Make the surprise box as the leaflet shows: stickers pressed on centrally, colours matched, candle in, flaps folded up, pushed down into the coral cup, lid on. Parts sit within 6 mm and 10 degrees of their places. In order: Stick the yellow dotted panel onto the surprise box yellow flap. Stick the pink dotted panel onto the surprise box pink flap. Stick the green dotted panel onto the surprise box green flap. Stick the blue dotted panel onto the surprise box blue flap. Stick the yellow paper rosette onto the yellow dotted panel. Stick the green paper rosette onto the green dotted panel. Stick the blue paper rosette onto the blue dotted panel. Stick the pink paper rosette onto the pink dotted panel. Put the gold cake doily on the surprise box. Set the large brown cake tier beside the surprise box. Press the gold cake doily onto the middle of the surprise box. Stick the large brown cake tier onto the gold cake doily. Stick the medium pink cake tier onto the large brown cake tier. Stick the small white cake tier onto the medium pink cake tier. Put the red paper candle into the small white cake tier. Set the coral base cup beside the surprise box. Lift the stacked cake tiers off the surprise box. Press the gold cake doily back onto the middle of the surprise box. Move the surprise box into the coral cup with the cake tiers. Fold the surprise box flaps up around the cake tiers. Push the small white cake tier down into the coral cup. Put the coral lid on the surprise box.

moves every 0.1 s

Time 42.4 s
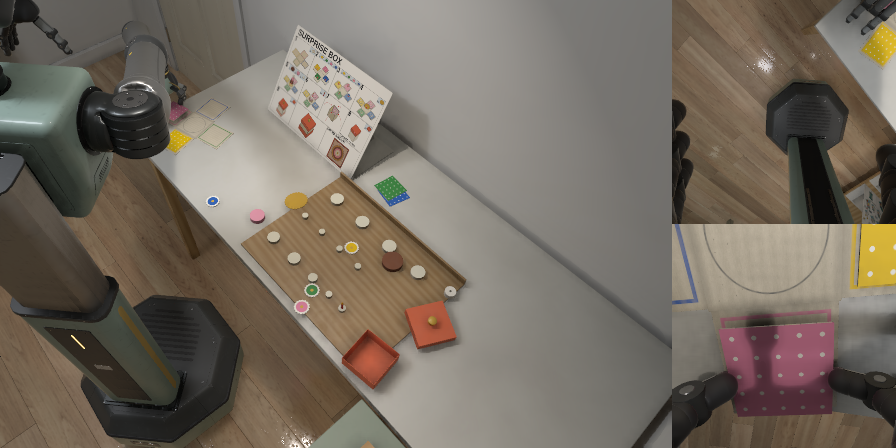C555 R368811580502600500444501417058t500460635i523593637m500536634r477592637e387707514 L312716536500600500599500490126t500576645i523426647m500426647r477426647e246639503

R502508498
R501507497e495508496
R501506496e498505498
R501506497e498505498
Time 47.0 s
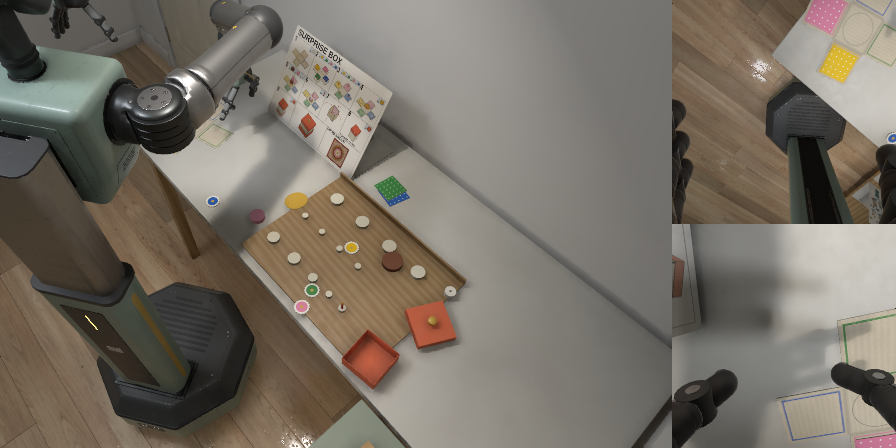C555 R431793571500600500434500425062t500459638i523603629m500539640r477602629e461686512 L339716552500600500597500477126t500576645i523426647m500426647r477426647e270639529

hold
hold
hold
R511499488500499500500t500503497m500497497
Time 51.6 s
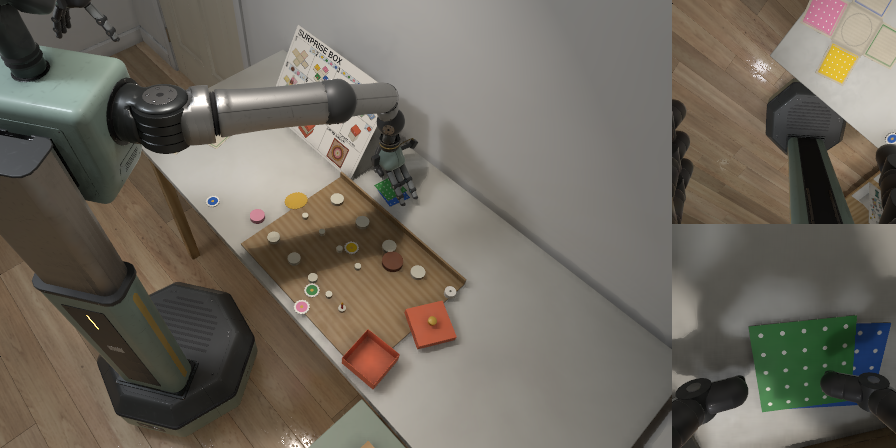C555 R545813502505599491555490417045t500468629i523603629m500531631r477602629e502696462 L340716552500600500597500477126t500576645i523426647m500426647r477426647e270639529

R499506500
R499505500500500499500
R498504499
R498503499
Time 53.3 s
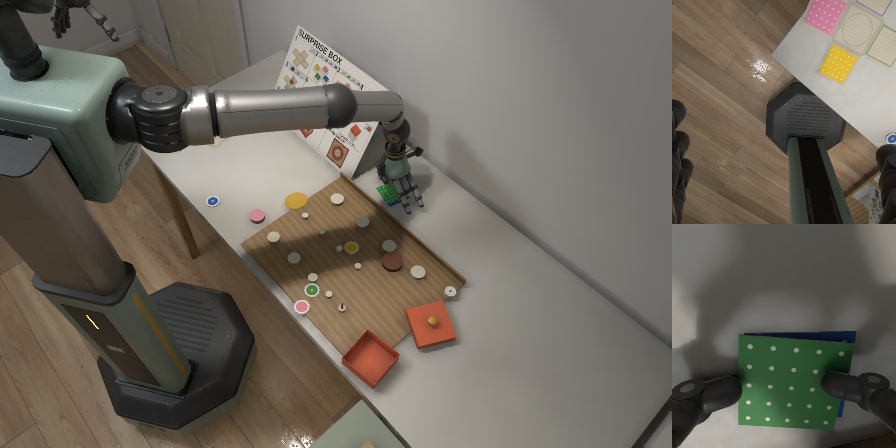C555 R549815496506599491555489417048t500465630i523603629m500531631r477602629e503697459 L339716552500600500597500477126t500576645i523426647m500426647r477426647e270639529

R507499488t500505498
R507499487t500504499i500499501m500497499
R509500485t500508499i500495504m500493498r500496504
R507499488t500506499i500494505m500492498r500494505
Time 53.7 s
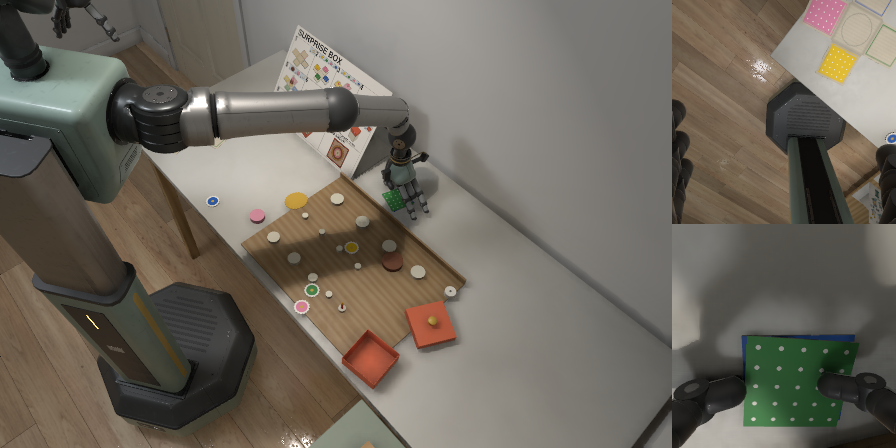C555 R553815491506599491555489417041t500468630i523600631m500527630r477601630e503697457 L340716552500600500597500477126t500576645i523426647m500426647r477426647e270639529

R506498489t500501499i500501499m500502500r500501499
R505498489m500505501
R505498489
R506498489t500499500
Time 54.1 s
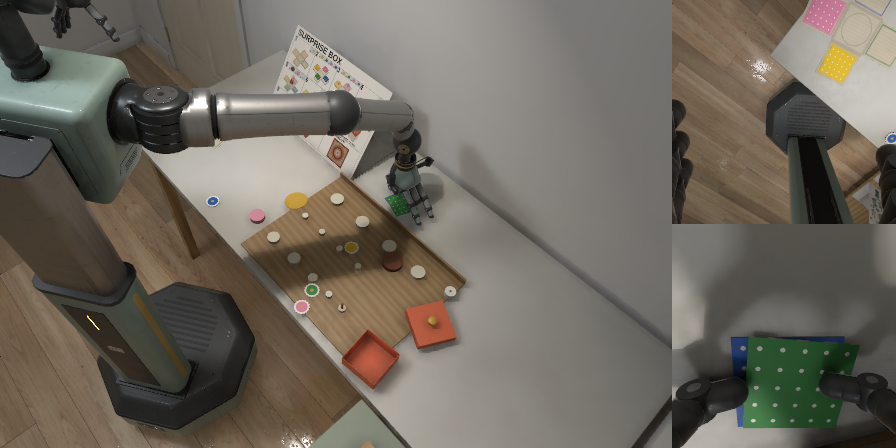C555 R555815487506599491555489417043t500468629i523602630m500529630r477602630e504697455 L340716552500600500597500477126t500576645i523426647m500426647r477426647e270639529

R507499489
R506499489
R505499488
R506499488
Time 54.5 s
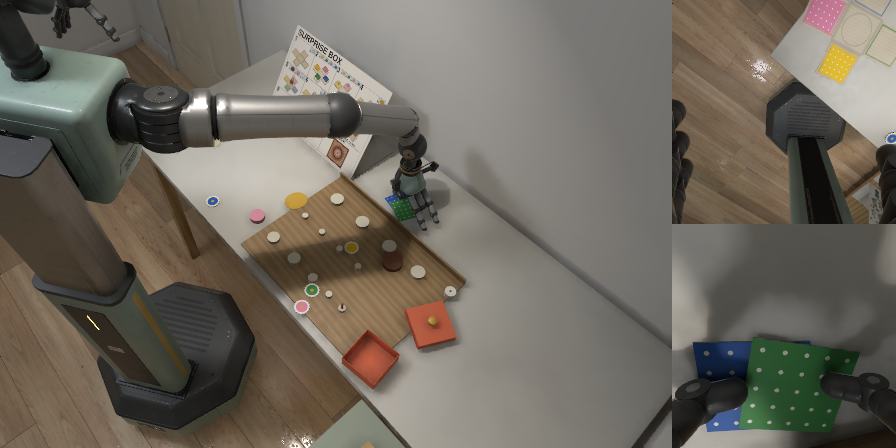C555 R559815481506599491555489417045t500468629i523602629m500530630r477603629e504697453 L340716552500600500597500477126t500576645i523426647m500426647r477426647e270639529

R506499489
R506499489
R505499490
R502497495
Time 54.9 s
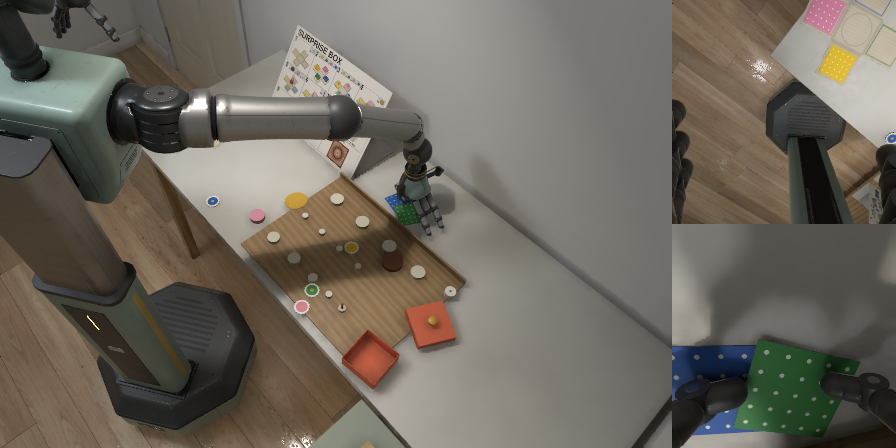C555 R561815477506599491555489417045t500468629i523602629m500530630r477603629e504698452 L340716552500600500597500477126t500576645i523426647m500426647r477426647e270639529

R499493499t500500501
R497485501
R497480501
R498485500
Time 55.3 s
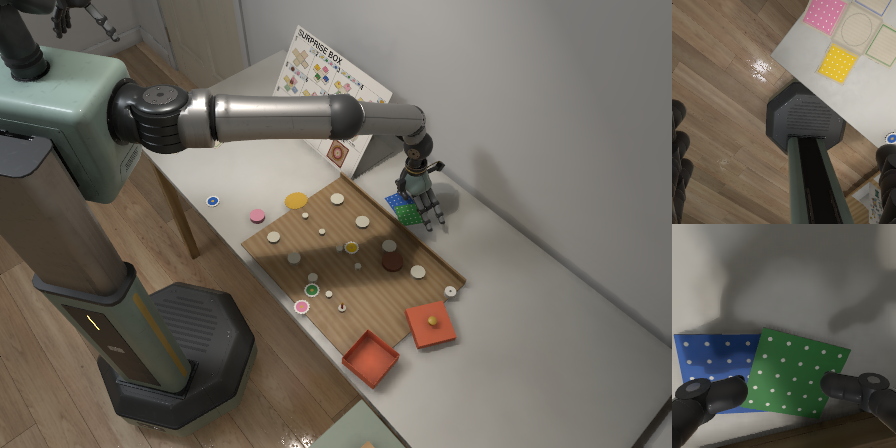C555 R561810478506599491555489417045t500468629i523602629m500530630r477603629e505694449 L340716552500600500597500477126t500576645i523426647m500426647r477426647e270639529

hold
hold
hold
hold
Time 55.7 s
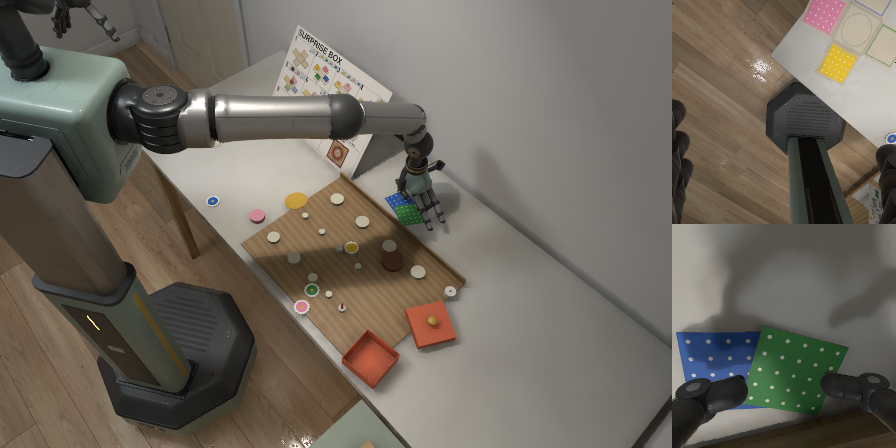C555 R561809478506599491555489417045t500468629i523602629m500530630r477603629e505694449 L340716552500600500597500477126t500576645i523426647m500426647r477426647e270639529

R494501500500498500500
R489504500500496500500
R488505499500496500500
R489506499500497500500
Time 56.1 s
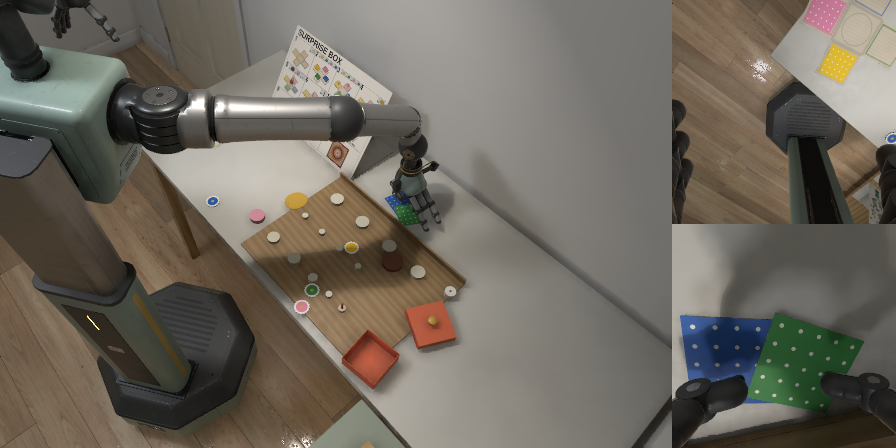C555 R557811478506599491559489420045t500468629i523602629m500530630r477603629e505694447 L340716552500600500597500477126t500576645i523426647m500426647r477426647e270639529

R491507499500498500500
R493506499501498500500
R496505499
R498504499
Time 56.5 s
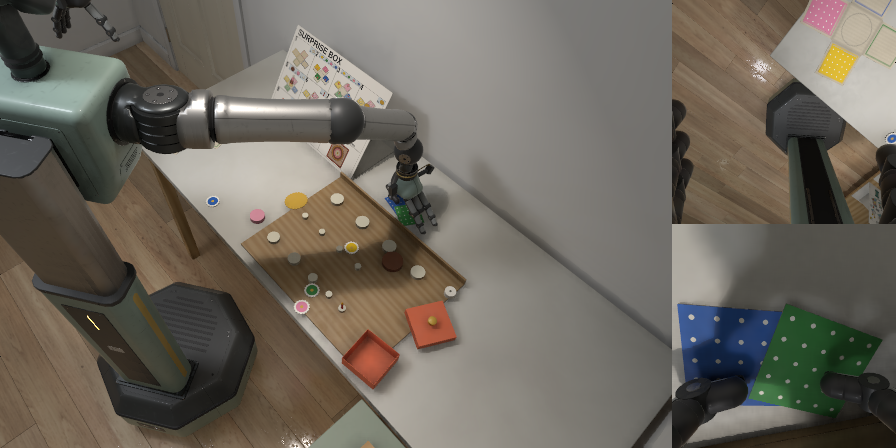C555 R555814478506599492561490421045t500468629i523602629m500530630r477603629e505694446 L340716552500600500597500477126t500576645i523426647m500426647r477426647e270639529

R499504500500500500500
R499503500
R499502499
hold
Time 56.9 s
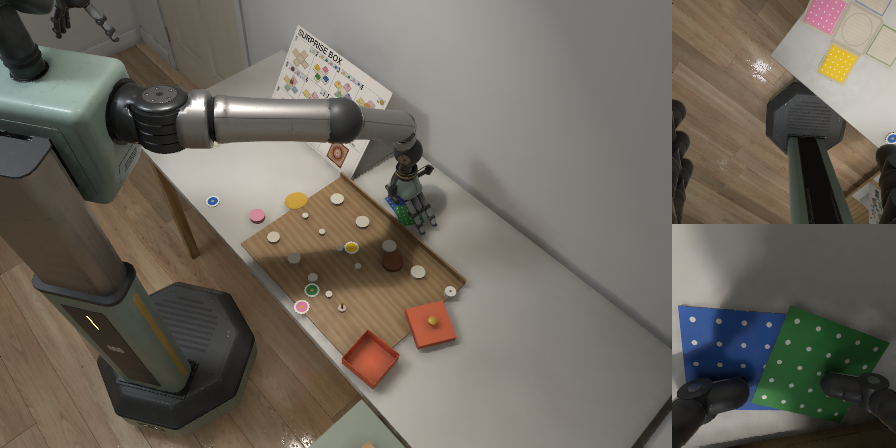C555 R555815478506600492561490421043t500469628i523602629m500530630r477603629e505695447 L339716552500600500597500477126t500576645i523426647m500426647r477426647e270639529

hold
R499499498t500498501
R500497498
R503497494t500498501
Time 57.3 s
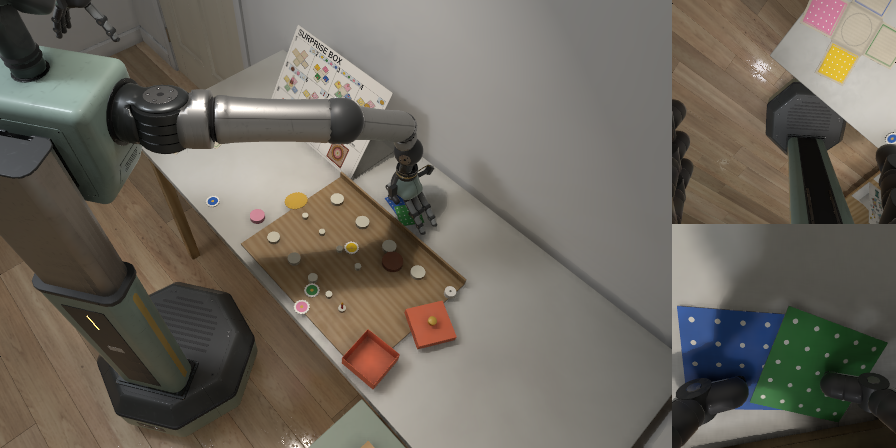C555 R556815478506600492561490421044t500468629i523602629m500530630r477603629e505695447 L340716552500600500597500477126t500576645i523426647m500426647r477426647e270639529

R506497491t500498501
R507498489t500499500
R508498490t500501500
R508499490t500501500
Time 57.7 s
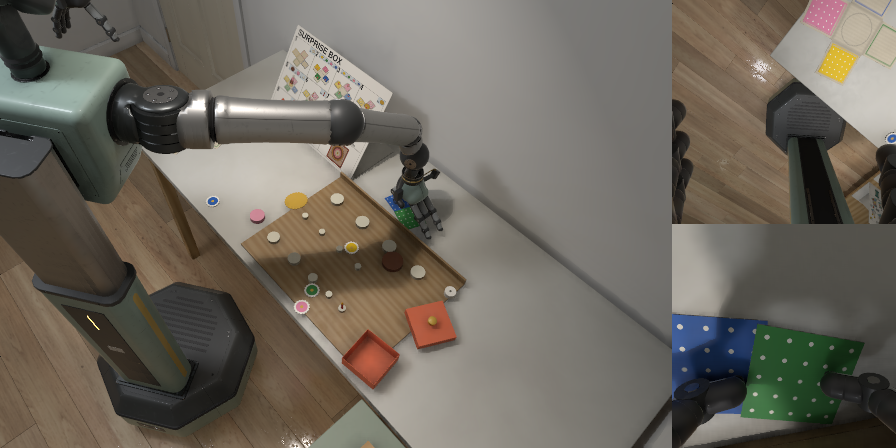C555 R559815474506599492561490421045t500467629i523602629m500530630r477603629e505695446 L340716552500600500597500477126t500576645i523426647m500426647r477426647e270639529

R508499490
R508499489
R508499489
R508499490
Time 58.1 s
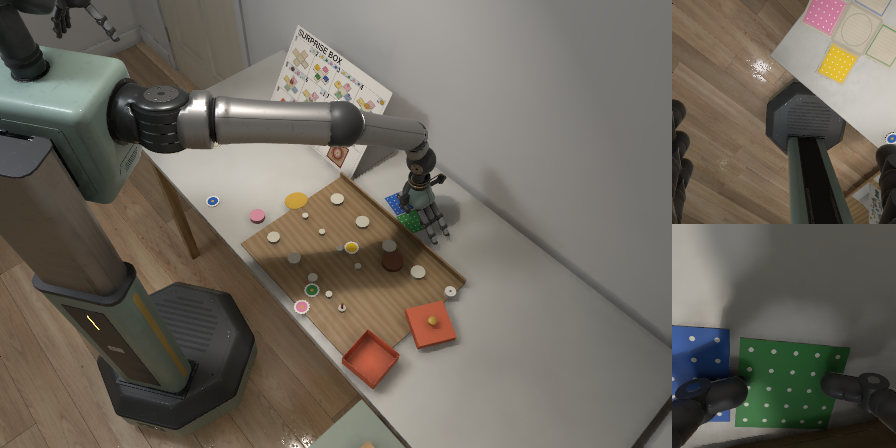C555 R563815470506599492561490421045t500468629i523602629m500530630r477603629e505697446 L340716552500600500597500477126t500576645i523426647m500426647r477426647e270639529

R507499490
R508499489
R507499490
R503496495
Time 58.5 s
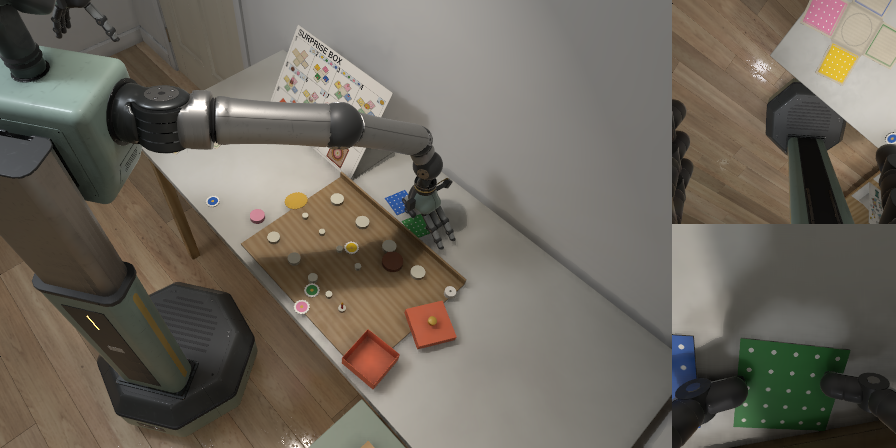C555 R567815465506599492561490422045t500468629i523602629m500530630r477603629e505698446 L340716552500600500597500477126t500576645i523426647m500426647r477426647e270639529

R499492499
R497485501
R497480501
R498486500
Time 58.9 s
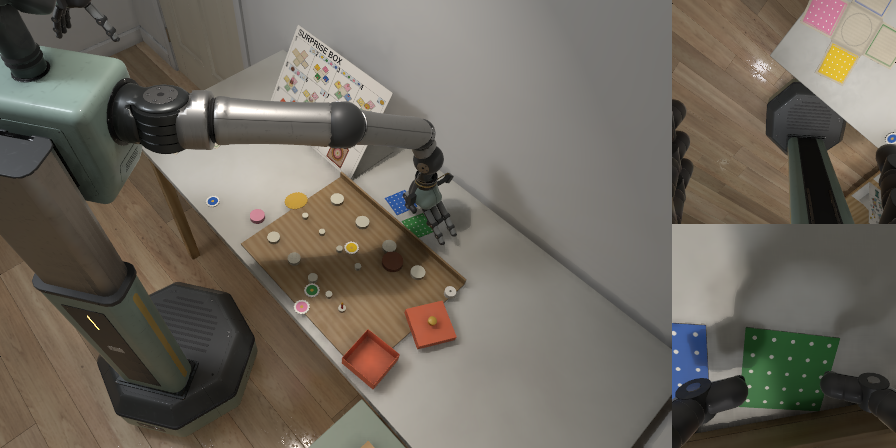C555 R567810466507599492561490421045t500468629i523602629m500530630r477603629e506694443 L340716552500600500597500477126t500576645i523426647m500426647r477426647e270639529

R498494499
hold
hold
R499490499500506500500t500499500m500501501
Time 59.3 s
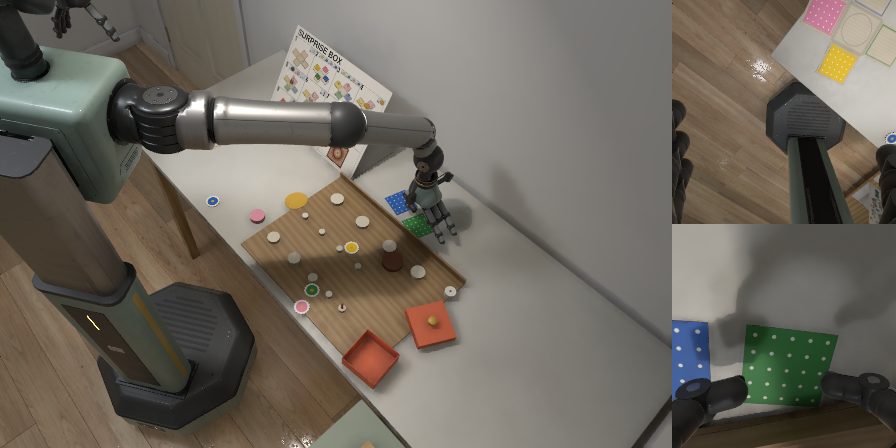C555 R566808466506599491560489421045t500468629i523602629m500530630r477603629e506694443 L340716552500600500597500477126t500576645i523426647m500426647r477426647e270639529

R499483499500514500500t500496504m500505505
R499486499501524501500t500492509m500508509
R499493499501533501500t500492509m500507509
R498497499501538501500
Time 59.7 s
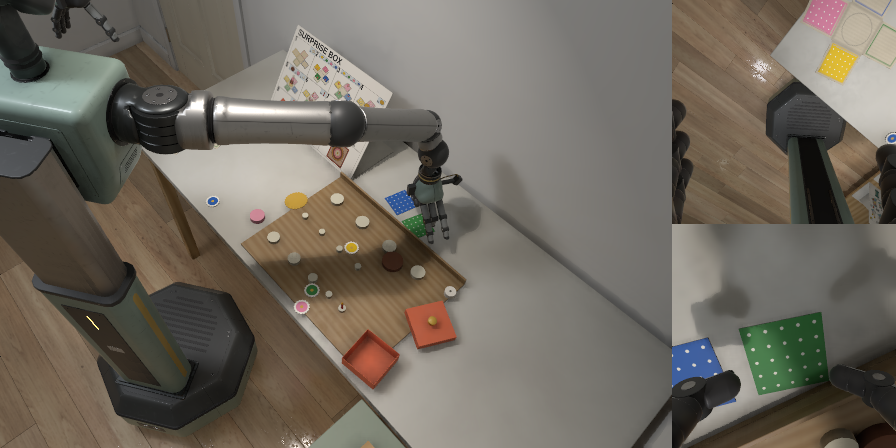C555 R567804466502600491524491403060t500461637i523602629m500539639r477603629e506693443 L339716552500600500597500477126t500576645i523426647m500426647r477426647e270639529

R498498500501539500500t500497503
R499498499501537500500t500497502
R498497498501537500500t500500499
R498496498501538500500t500501499
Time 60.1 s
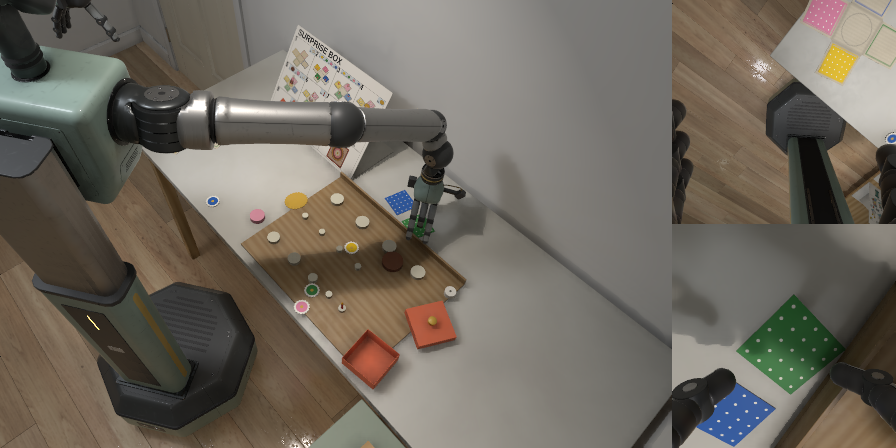C555 R567803466498600493467493406063t500458640i523602629m500539640r477603629e505696445 L340716552500600500597500477126t500576645i523426647m500426647r477426647e270639529

R498497499501538500500
R498498499500538500500
R498497498500538500500
R498497498501538499500
